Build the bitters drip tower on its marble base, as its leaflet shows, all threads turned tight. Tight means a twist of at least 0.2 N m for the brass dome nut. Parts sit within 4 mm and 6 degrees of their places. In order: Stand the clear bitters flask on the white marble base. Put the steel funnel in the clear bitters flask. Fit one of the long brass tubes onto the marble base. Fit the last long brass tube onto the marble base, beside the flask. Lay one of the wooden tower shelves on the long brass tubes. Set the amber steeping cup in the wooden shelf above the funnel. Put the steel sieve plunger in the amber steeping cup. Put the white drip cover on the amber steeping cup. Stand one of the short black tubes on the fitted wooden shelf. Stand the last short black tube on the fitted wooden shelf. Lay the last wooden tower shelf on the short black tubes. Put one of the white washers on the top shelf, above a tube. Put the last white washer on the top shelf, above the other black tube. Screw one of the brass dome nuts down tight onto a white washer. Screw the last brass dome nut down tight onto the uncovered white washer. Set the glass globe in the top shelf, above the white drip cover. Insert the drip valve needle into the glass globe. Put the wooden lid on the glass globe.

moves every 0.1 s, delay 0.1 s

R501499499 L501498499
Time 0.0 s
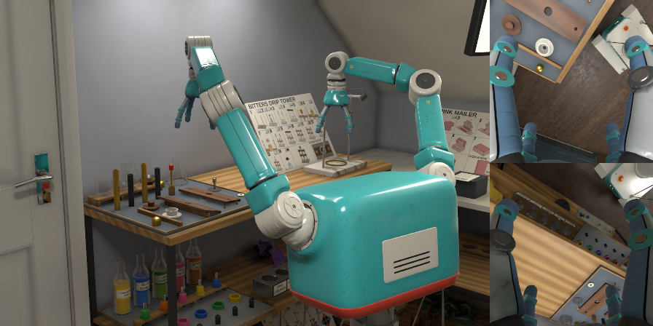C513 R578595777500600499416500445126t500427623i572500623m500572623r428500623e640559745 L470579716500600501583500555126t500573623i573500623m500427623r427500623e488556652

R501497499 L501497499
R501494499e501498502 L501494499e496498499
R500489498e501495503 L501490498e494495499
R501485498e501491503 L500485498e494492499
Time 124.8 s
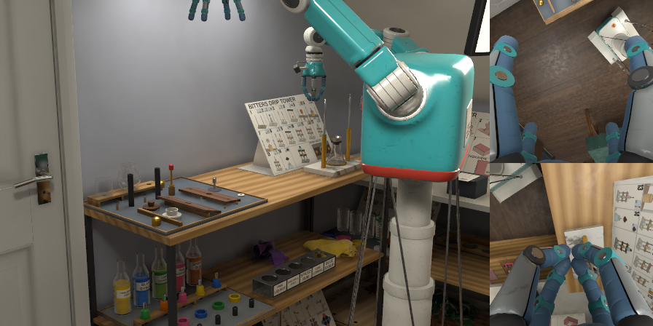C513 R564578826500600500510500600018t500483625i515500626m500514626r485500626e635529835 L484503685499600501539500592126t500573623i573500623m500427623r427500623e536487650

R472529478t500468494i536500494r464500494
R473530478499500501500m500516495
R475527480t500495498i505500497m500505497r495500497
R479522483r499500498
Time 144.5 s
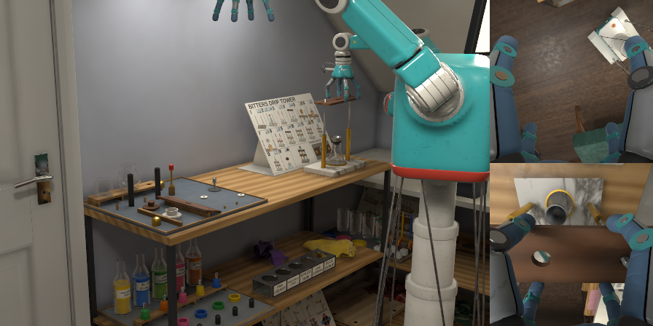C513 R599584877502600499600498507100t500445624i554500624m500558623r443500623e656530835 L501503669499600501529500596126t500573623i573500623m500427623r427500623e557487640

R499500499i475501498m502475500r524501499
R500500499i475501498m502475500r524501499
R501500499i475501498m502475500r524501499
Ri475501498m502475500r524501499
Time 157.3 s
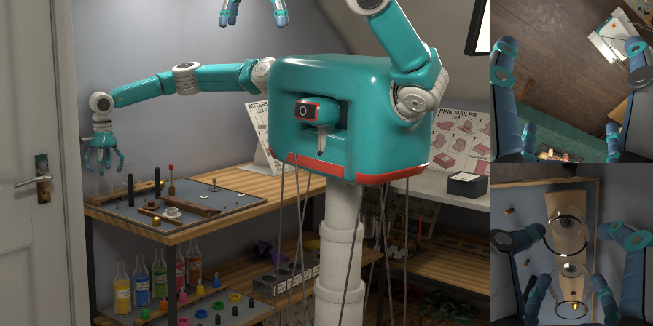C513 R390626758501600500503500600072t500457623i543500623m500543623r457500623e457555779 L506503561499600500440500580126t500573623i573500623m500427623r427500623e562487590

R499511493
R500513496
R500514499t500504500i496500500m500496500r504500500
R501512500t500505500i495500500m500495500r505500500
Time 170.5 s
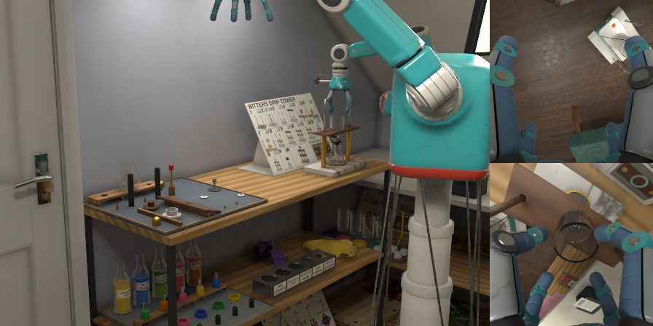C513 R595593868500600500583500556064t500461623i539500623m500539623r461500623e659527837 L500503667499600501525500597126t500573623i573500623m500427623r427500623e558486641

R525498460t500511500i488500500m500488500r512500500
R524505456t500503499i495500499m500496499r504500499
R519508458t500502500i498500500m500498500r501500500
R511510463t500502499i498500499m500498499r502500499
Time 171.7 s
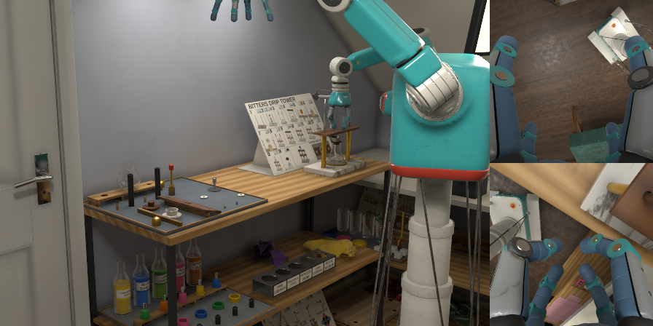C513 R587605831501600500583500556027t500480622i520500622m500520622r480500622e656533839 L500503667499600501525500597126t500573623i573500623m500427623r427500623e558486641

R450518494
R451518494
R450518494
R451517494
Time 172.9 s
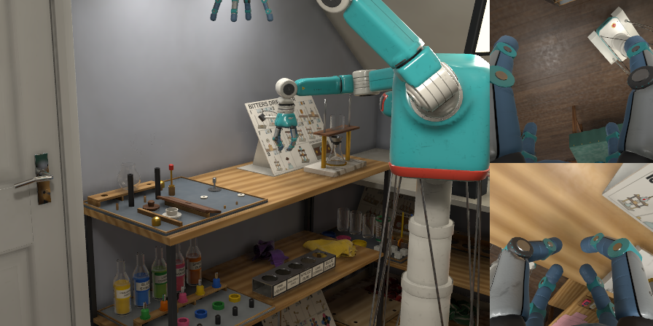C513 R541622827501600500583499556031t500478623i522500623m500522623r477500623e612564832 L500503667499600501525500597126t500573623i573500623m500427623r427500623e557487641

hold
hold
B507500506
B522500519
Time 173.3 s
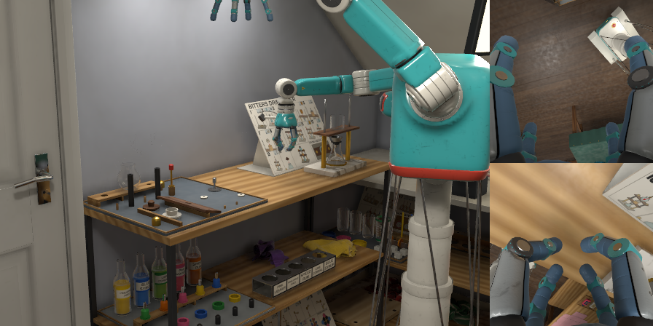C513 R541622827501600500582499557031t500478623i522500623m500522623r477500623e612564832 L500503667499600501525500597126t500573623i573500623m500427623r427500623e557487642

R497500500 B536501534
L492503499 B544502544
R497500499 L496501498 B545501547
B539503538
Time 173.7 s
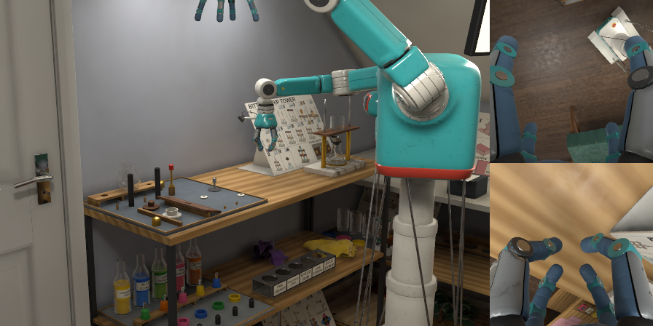C513 R517622822501600500578499563031t500478623i522500623m500523623r477500623e588564833 L489503659499600500517500598126t500573623i573500623m500427623r427500623e548486638

B526504519
R505497501 L505497501
R506497502
L507496502
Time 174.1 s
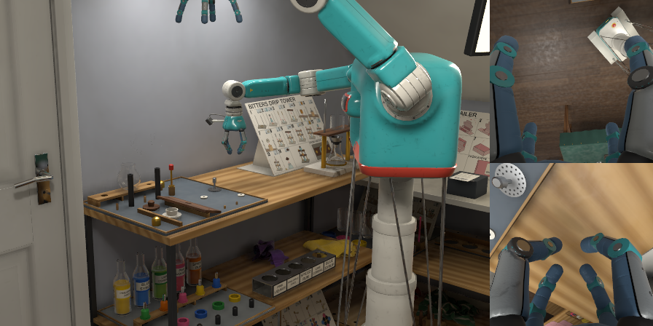C513 R496623815502600500573499569031t500478623i522500623m500523623r477500623e566564832 L480503651499600501509499600126t500573623i573500623m500427623r427500623e542486635

hold
hold
hold
hold
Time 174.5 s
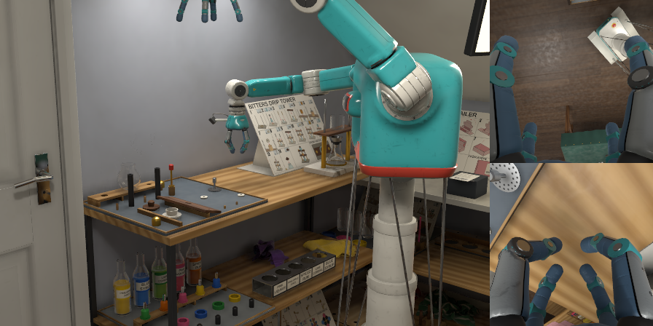C513 R497623816501600500573499568031t500478623i522500623m500523623r477500623e567564833 L480503652499600501510499599126t500573623i573500623m500427623r427500623e541487636

hold
hold
hold
R497499496 B500500500
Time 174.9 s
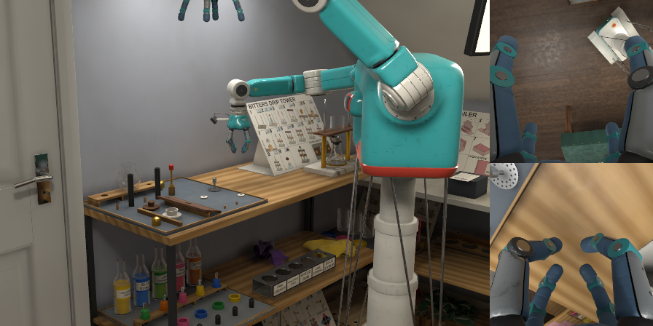C513 R498622816501600500573499568031t500478623i522500623m500523623r477500623e567564833 L482503652499600501510500599126t500573623i573500623m500427623r427500623e542487636

R494497490
R488496479 L504497499
R479496470 L501498499
R474497465500501500500
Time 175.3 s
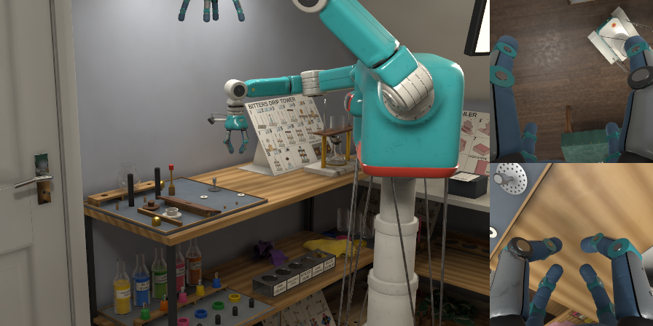C513 R495622812501600500573499568031t500478623i522500623m500523623r477500623e564565830 L482502652499600501510500599126t500573623i573500623m500427623r427500623e542486636

R475496464
R480497469
R483500475
R486506480
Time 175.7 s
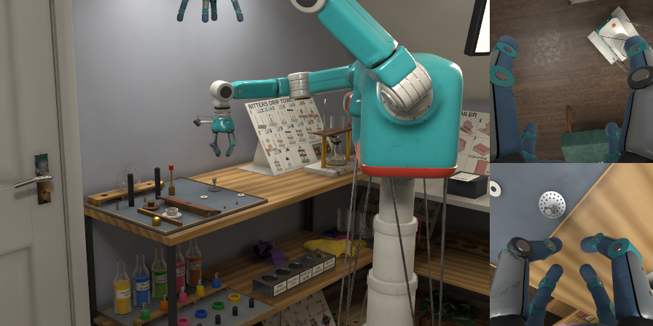C513 R484621798501600500574499567031t500478623i522500623m500523623r477500623e552565819 L481503652499600501510500599126t500573623i573500623m500427623r427500623e542487636

R489511484
R493516488
R496520492501501501500
R499519496
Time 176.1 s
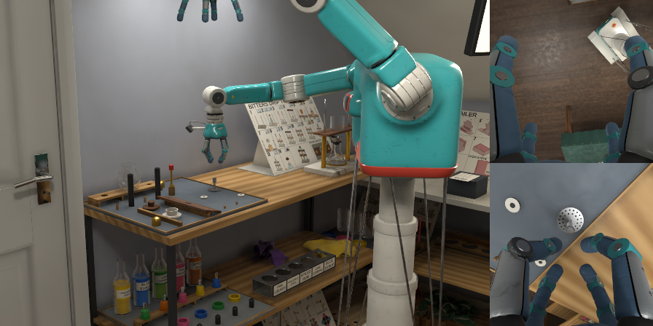C513 R478626790501600500574499567031t500478623i522500623m500523623r477500623e547568811 L481503652499600501510500599126t500573623i573500623m500427623r427500623e542486636

R500513499500500500500
R500506500
hold
hold
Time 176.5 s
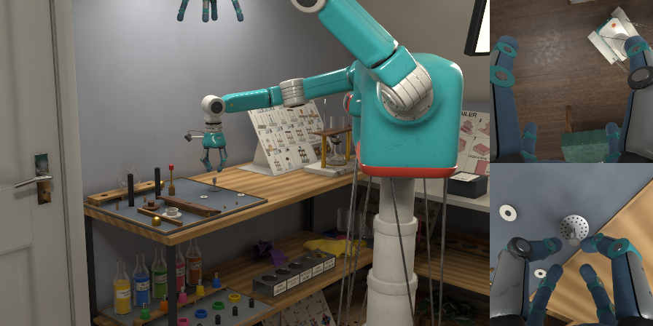C513 R477633789501600500574499567031t500478623i522500623m500523623r477500623e546570808 L481503652499600501510500599126t500573623i573500623m500427623r427500623e542487636

hold
R501503501
R501508502500500501500
R501513502
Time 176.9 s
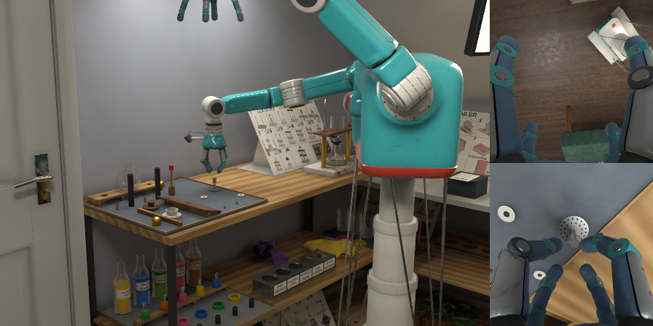C513 R477634790501600500574499567031t500478623i522500623m500523623r477500623e546571808 L481503652499600501510500599126t500573623i573500623m500427623r427500623e542486636

R501516502t500504500i497500500m500497500r503500500
R501514501i496500500m500496500r504500500
R501509500t500504500
R501504500t500504500i496500500m500496500r504500500
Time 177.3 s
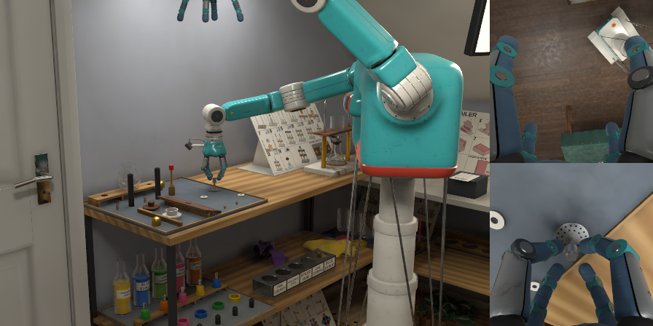C513 R477641790500600500574500567026t500481623i520500623m500520623r480500623e546574807 L481503652499600501510500599126t500573623i573500623m500427623r427500623e542487636

Rt500504500i496500500m500496500r504500500
Rt500504500i496500500m500496500r504500500
Rt500504500i496500500m500496500r504500500
Rt500504500i496500500m500496500r504500500
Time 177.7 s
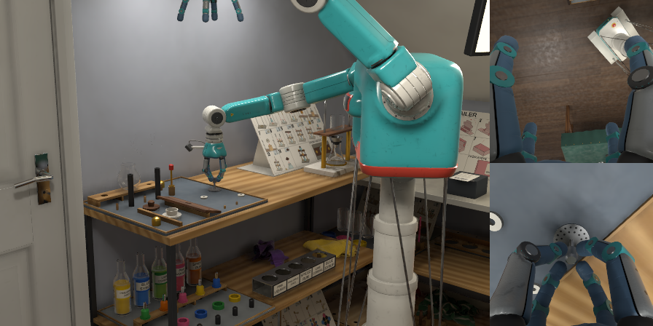C513 R477642790500600500574500567017t500485623i516500623m500516623r484500623e546574806 L481503652499600501510500599126t500573623i573500623m500427623r427500623e542487636

Rt500504500i496500500m500496500r504500500
Rt500505500i495500500m500495500r504500500
Rt500499500i497500500m500499500r504500500
Ri500500499r505500501
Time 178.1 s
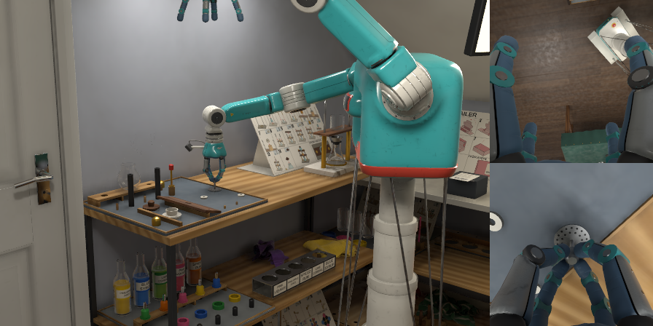C513 R477641790500600500574500567011t500489624i513500624m500513624r487500623e546574806 L481503652499600501510500599126t500573623i573500623m500427623r427500623e542487636

Rt500504498i495500497m500495497r503500498
Rt500509496i489500494m500489494r509500494
Rt500511495i485500493m500486493r512500492
Rt500508496i488500494m500488494r510500494
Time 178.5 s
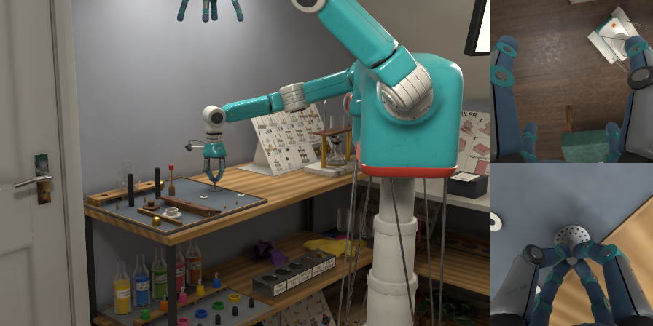C513 R477642790500600500574500567009t500489623i512500623m500512623r489500623e546574806 L481503652499600501510500599126t500573623i573500623m500427623r427500623e542487636

Rr509500495
hold
hold
R501492500
R502485500
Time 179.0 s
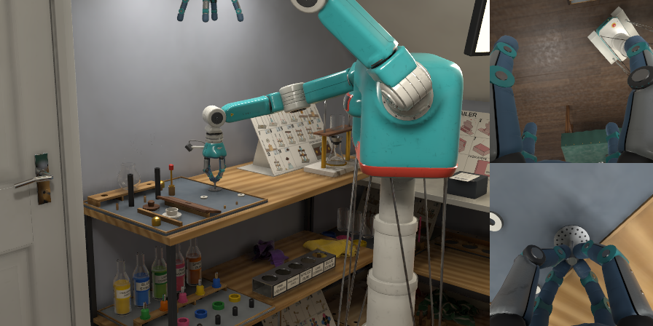C513 R477641790500600500574500567009t500490623i512500623m500512623r489500623e546574806 L481503652499600501510500599126t500573623i573500623m500427623r427500623e542487636

R504478503
R507476507
R510477512
R514479516500499500500
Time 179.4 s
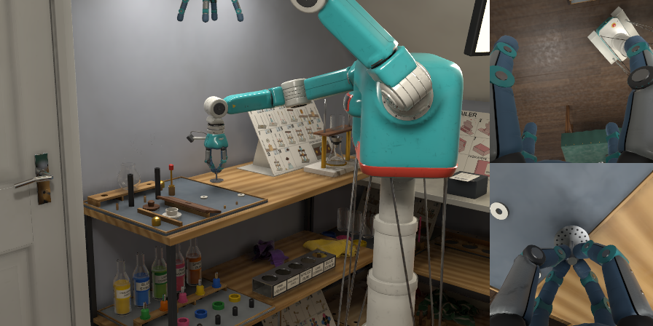C513 R479633792500600500574500567009t500490623i512500623m500512623r489500623e548571811 L481503652499600501510500599126t500573623i573500623m500427623r427500623e542487636

R519482521t500508496r508501496
R524484526
R527485531
R527485531500499500500
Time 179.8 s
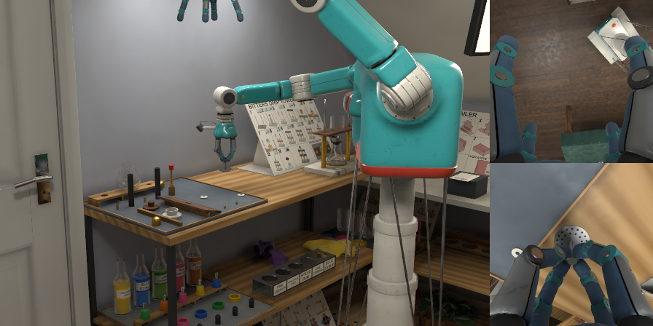C513 R488626802500600501574500568009t500490623i512500623m500512623r489500623e555567822 L481503652499600501510500599126t500573623i573500623m500427623r427500623e542487636

R521489523
R513493514i488501494m499488494r508501496
R506496506
Rt500509495i487501493m499487493r509501495
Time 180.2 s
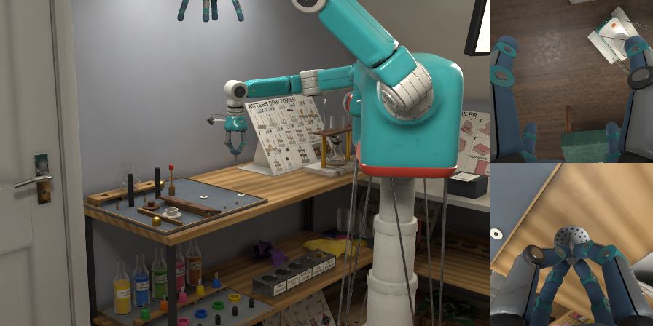C513 R496622811500600501573500568009t500490623i512500623m500512623r489500623e564564831 L481503652499600501510500599126t500573623i573500623m500427623r427500623e542487636

Ri487501493m499487493r509501495
Ri487501493m499487493r509501495
Rt500510495i486501492m499486493r510501495 B499500499
Ri486501492m499486493r510501495 B491500489
Ri486501492m499486493r510501495 B478501472
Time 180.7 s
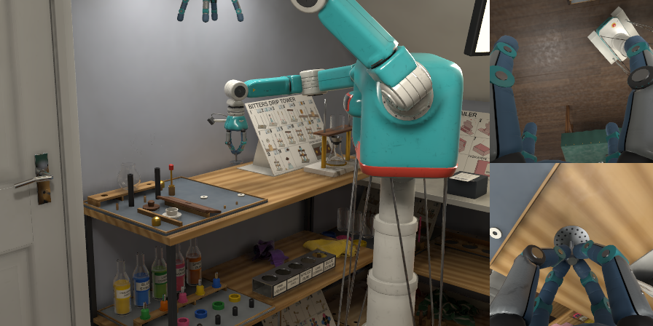C513 R496622811500600501573500568009t500490623i512500623m500512623r489500623e565564831 L481503652499600501510500599126t500573623i573500623m500427623r427500623e542487636

R506497501i485501492m499485492r510501494 L507496501 B466500458
R507496501i485501492m499485492r511501494 L509495501 B458499452
Rt500511494i485501492m499485492r511501495 B457498445
R499499500i485501492m499485492r511502495 L498501500 B463496446
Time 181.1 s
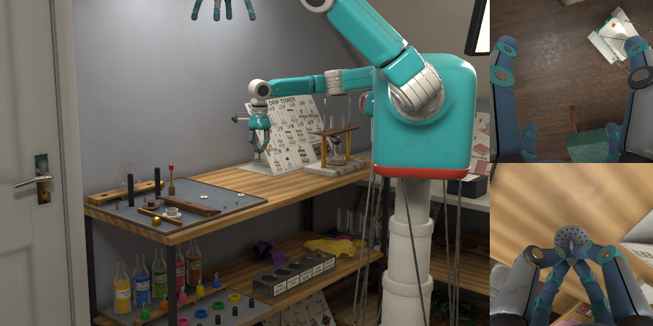C513 R521622819500600501579500561008t500490623i511500623m500512623r489500623e592564832 L491502662499600501520500598126t500573623i573500623m500427623r427500623e549486640

Ri484502491m498484491r511502494 B476496455
Ri484502491m498484491r511502494
Ri484502491m498484491r511502494 L497500500
Ri484502491m498484491r511502494 L497500499
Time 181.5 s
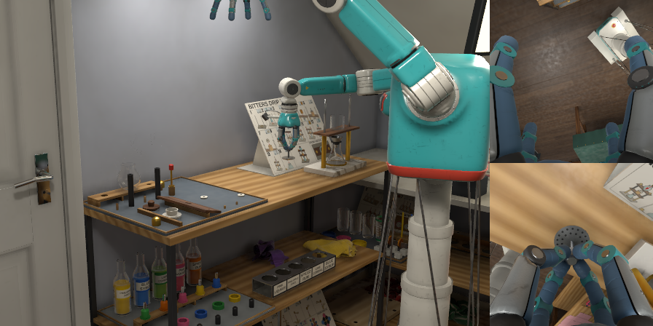C513 R544622826500600501585500553008t500490623i511500623m500512623r489500623e615564832 L499502673499600501530500596126t500573623i573500623m500427623r427500623e554487646

R500498498i484502491m498484491r511502494 L501499496
Ri484502491m498484491r511502494
Ri484502491m498484491r511502494 L504497499
Ri484502491m498484491r511502494
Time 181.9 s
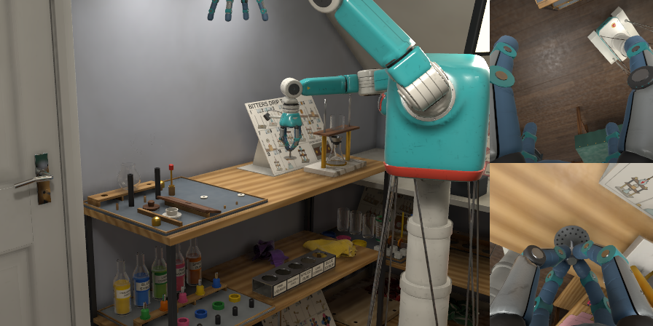C513 R545622827500600501586500552008t500490623i511500623m500512623r489500623e617564832 L498503674499600501531500595126t500573623i573500623m500427623r427500623e553486646

Ri484502491m498484491r511502494
Ri484502491m498484491r511502494
Ri484502491m498484491r511502494
R503497500i484502491m498484491r511502494 B500500500
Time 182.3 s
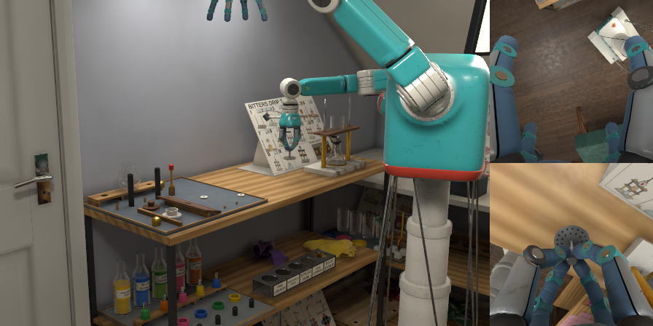C513 R544622827500600501586499552008t500490623i511500623m500512623r489500623e616564832 L497503674499600501531500595126t500573623i573500623m500427623r427500623e553486646

R507495501i484502491m498484491r511502494
R514491504i485502491m498484491r511502494
R526483507i485502491m498484490r511502494
R537476508500499500500t499512493i485502491m498483490r511502494
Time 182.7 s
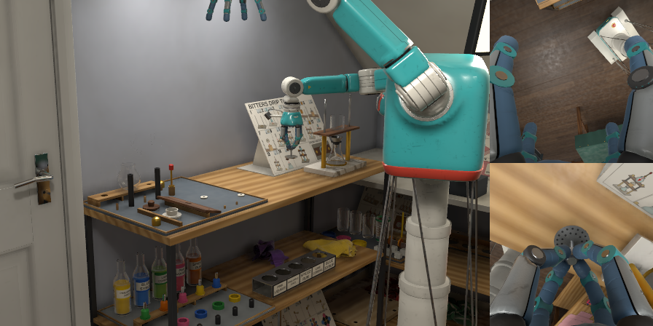C513 R547621828500600501586499552008t500490623i511500623m500512623r489500623e619563834 L496503675499600501531500595126t500573623i573500623m500427623r427500623e553487646

R543473510t499512493i485502491m498484491r511502494
R544472511t499512493i485502491m498485491r511502494
R545471512499499500500t499512493i485502491m497484491r511502494
R546471512t499512493i485502491m497484491r511502494
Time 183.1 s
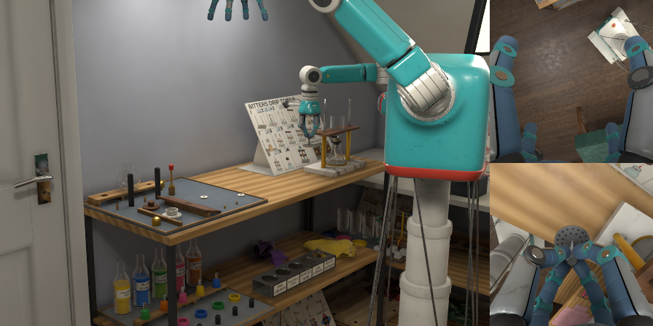C513 R564610832500600501585499552008t500490623i511500623m500512623r489500623e636553839 L497503674499600501531500595126t500573623i573500623m500427623r427500623e553487646

R547471512500499500500t499512493i485502491m497484491r511502494
R545471512t499512493i485502491m497484491r511502494
R543471514500499499500t499512493i485502491m497484491r511502494
R540471518t499512493i485502491m497484491r511502494
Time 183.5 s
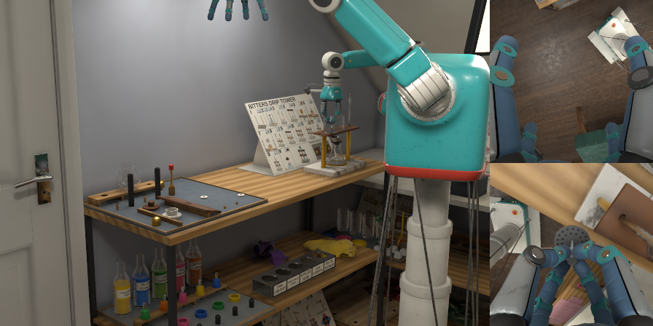C513 R584598836500600501584500554008t500490623i511500623m500512623r489500623e656538839 L498503674499600501531500595126t500573623i573500623m500427623r427500623e553487646

R534471521t499512494i485502492m497484492r511502494
R527473524499499500500t499512494i485502492m497484492r511502494
R517477527t499512493i485502491m497484491r511502494
R507480530t499512493i485502491m497484491r511502494
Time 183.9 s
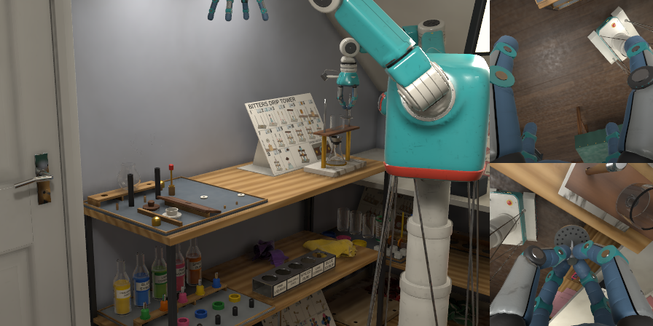C513 R599586845500600500584500555008t500490623i511500623m500512623r489500623e669521832 L498503674499600501531500595126t500573623i573500623m500427623r427500623e553486646

R497483533500499499500t499512493i485502491m497484491r512502494
R490487535t499511493i485503492m497484491r512502494
R486493536t499511493i485503492m497484491r512502494
R486501533t499511493i485503492m497484491r512502494
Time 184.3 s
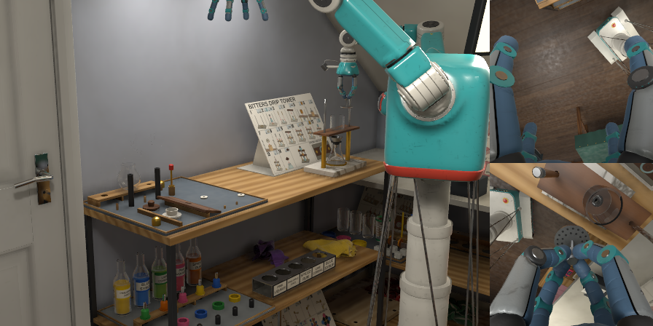C513 R599579859501600500583500556008t500490623i511500623m500512623r489500623e666524834 L498503674499600501531500595126t500573623i573500623m500427623r427500623e553486646

R490512524t499512494i485503492m497484491r512502494
R495519514501499500500t499512494i485503492m497484491r512502494
R498517505t499512494i485503492m497484491r512502494
R500511501t499512493i485503491m497484490r512502493
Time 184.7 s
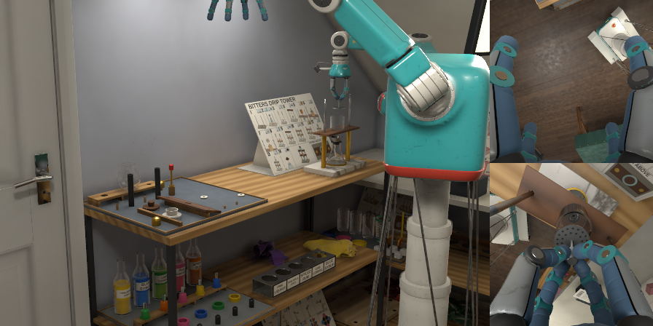C513 R594584870501600500583500556008t500490623i511500623m500512623r489500623e659534838 L497503674499600501531500595126t500573623i573500623m500427623r427500623e553486646

Rt499512493i485503491m497484490r512502493
Rt499512493i485503492m497484491r512502493
Rt499512493i486503492m497484491r512502494
Rt499512493i486503492m497484491r512502494
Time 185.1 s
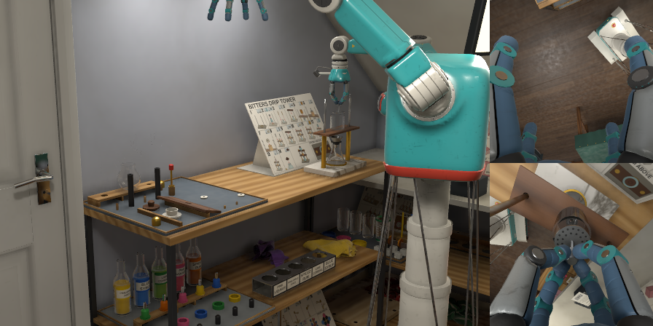C513 R594587871501600500582499557008t500490623i511500623m500512623r489500623e658535838 L498503674499600501531500595126t500573623i573500623m500427623r427500623e553486646

R501499499t499512493i486503492m497484491r512502494
R500501500500500501500t499512493i486503492m496484491r512502493
R500502500500500502500t499512493i486503492m496484491r512502493
R500502500500500502500t499512493i486503492m496484491r512502493
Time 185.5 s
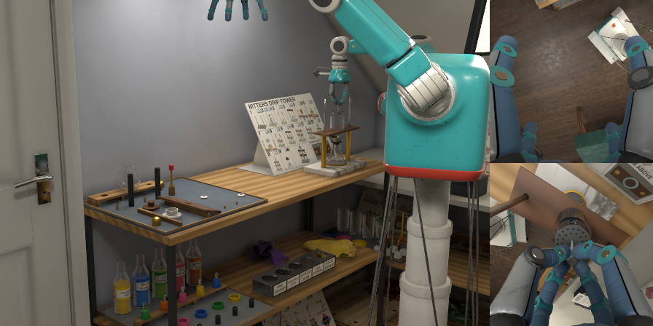C513 R594588871500600500582500557008t500490623i511500623m500512623r489500623e659535838 L498503674499600501531500595126t500573623i573500623m500427623r427500623e553486646

R500502499500500502500t499512493i486503492m496484491r512502493
R500503499t499511493i486503492m496484491r512502494
R501504500t499511493i486503492m496484491r512502494
R501505500t499511493i486503491m496484491r512502493
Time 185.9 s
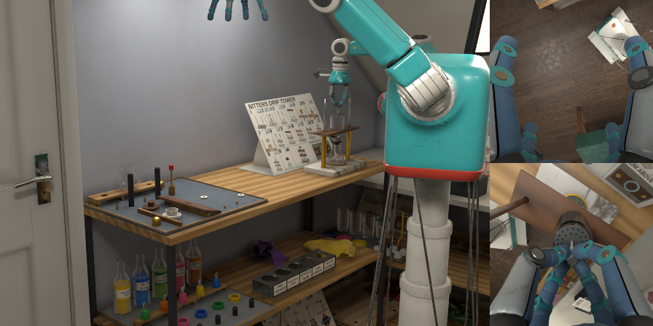C513 R594589871498600500582502557008t500490623i511500623m500512623r489500623e660535838 L498503674499600501531500595126t500573623i573500623m500427623r427500623e553486646

R501504500t499512493i486503492m496484491r512502493
R501504499t499512493i486503492m496484491r512502493
R501504499t499511493i486503492m496484491r512502493
R500505500t499511493i486503492m496484491r512502493
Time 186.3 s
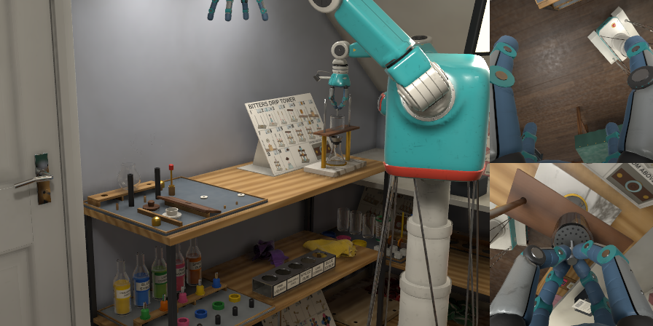C513 R594592870498600500582502557008t500490623i511500623m500512623r489500623e660535838 L498503674499600501531500595126t500573623i573500623m500427623r427500623e553486646

R500504500t499511494i486504492m496484491r512502494
R501504500t499511494i486504492m496484491r512502494
R501504499t499511494i486504492m496484491r512502494
R501504499t499512494i486504493m496484491r512501494
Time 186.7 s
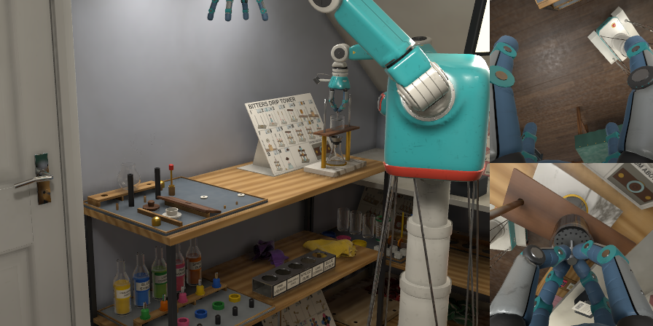C513 R594594871498600500582502557008t500490623i511500623m500512623r489500623e660536838 L498503674499600501531500595126t500573623i573500623m500427623r427500623e553486646

R501504500t499511494i486504492m496484491r512501493
R501505500t499511494i486504492m496484491r512501493
R500505500t499511493i486504492m496484491r512501493
R500504499t499511493i486504492m496484491r512501493
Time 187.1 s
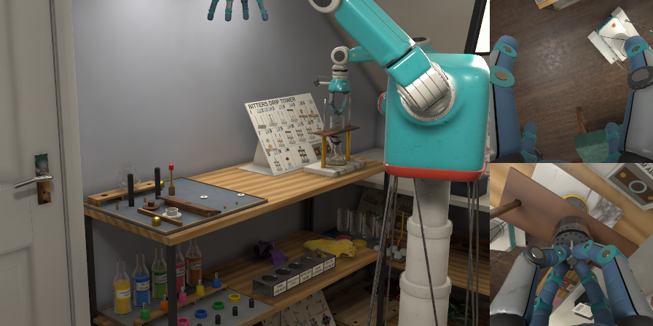C513 R594597871498600500582502557008t500490623i511500623m500512623r489500623e660537839 L498503674499600501531500595126t500573623i573500623m500427623r427500623e553486646

R501503500t499511494i486504492m496484491r512501494
R501504500t499511494i486504492m496484491r512501494
R501504500t499511494i486504492m495484491r512501494
Rt499511494i486504492m495484491r512501493
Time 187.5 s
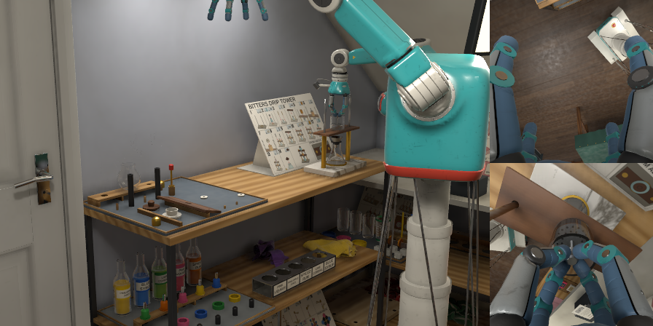C513 R594599871498600500582502557008t500490623i511500623m500512623r489500623e659538839 L498503674499600501531500595126t500573623i573500623m500427623r427500623e553486646

Rt499511494i486504492m495484491r512501493
Rt499511494i486504492m495484491r512501493
Rt499511494i486504492m495484491r512501494
Rt499508496i491503495m497489494r508501496
Rt500502499i498501499m499497499r502500499
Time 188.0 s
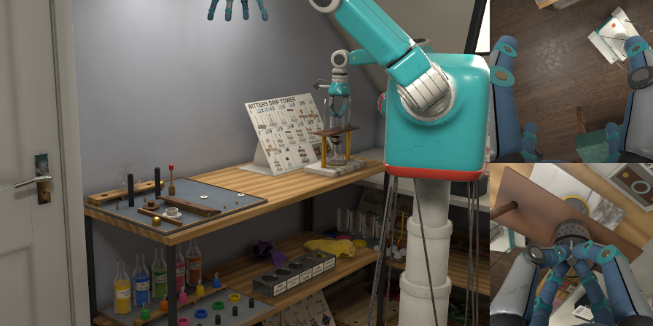C513 R594600871498600500582502557008t500490623i511500623m500512623r489500623e659538839 L498503674499600501531500595126t500573623i573500623m500427623r427500623e553486646

Rt500499500i501500500m500501500r499500500
Rt500498500i502500500m500502500r498500500
Rt500497500i503500500m500503500r497500500
Rt500496500i504500500m500504500r496500500
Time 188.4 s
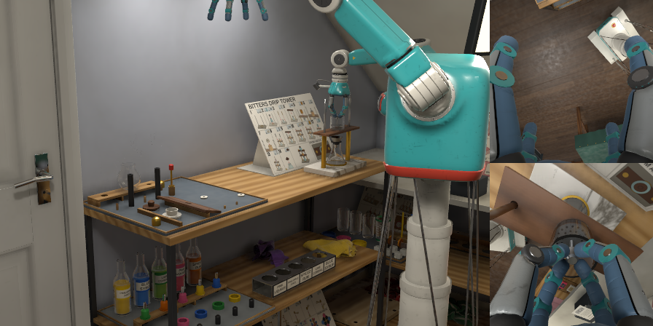C513 R594600871498600500582502557013t500488623i514500623m500514623r487500623e659538839 L498503674499600501531500595126t500573623i573500623m500427623r427500623e553486646

Ri503500500m500503500
Rt500497500r497500500
hold
Rr498500500
R501497499
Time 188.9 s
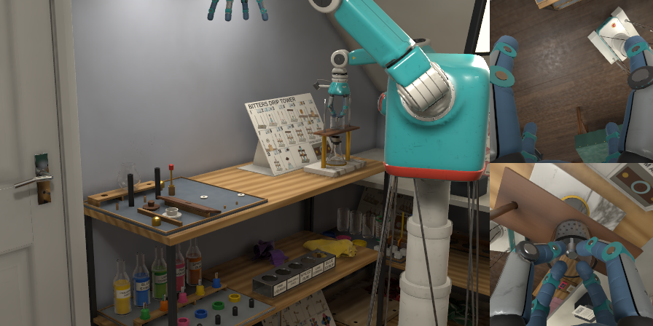C513 R594600871498600500582502557019t500483623i516500623m500516623r484500623e659538839 L498503674499600501531500595126t500573623i573500623m500427623r427500623e553486646

R501492499r498500500
R501484497t500495500i506500500m500506500r493500500
R503475492500498500500t500487500i513500500m500513500r487500500
R506473483500497500500
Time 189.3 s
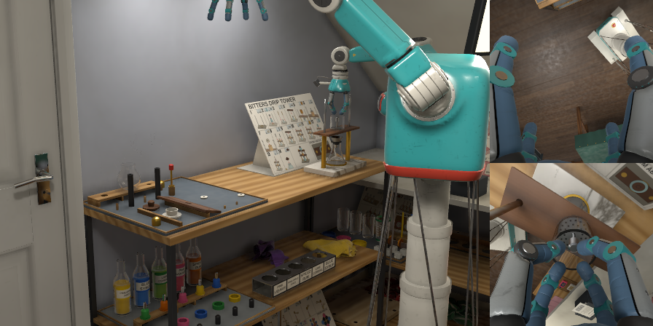C513 R594595870498600500582502557025t500481623i519500623m500519623r480500623e660537838 L498503674499600501531500595126t500573623i573500623m500427623r427500623e553486646

R509483470500496500500i509500500
R512496460500496500500
R512505456500496500500
R508511455499496500500
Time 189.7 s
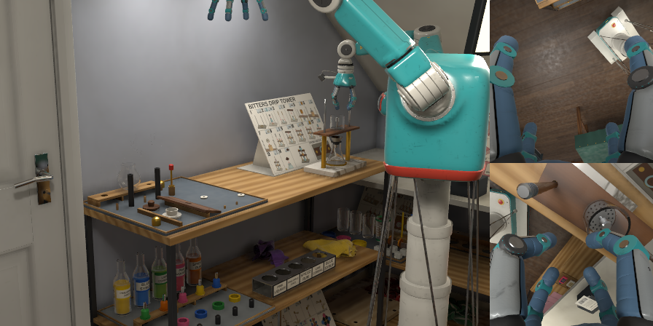C513 R597590856498600501579501562045t500470623i529500623m500529623r471500623e666527835 L498503674499600501531500595126t500573623i573500623m500427623r427500623e553486646

R499514457499496500500
R490516461499495500500
R479518463500495500500
R470519466500495499500e471541516
